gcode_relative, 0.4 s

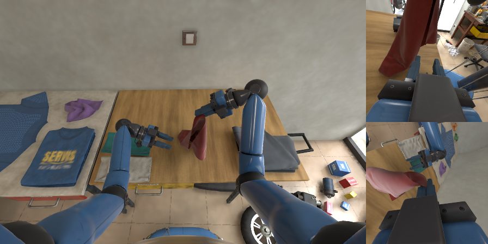R 541 -64 1152, 2 83 -56, 19 55 82, 5. L 517 65 965, -16 -91 -37, -99 17 0, 35. Base. Head 0 52. Camera 106 0 1650, 62 0 -78, 0 -100 0

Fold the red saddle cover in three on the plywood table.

T1 G91 G1 X0.3 Y0.2 Z-0.3 A0.0 B0.0 C0.0 S0.0
T2 G91 G1 X-1.2 Y-30.3 Z-3.4 A-0.1 B0.0 C-3.2 S34.8
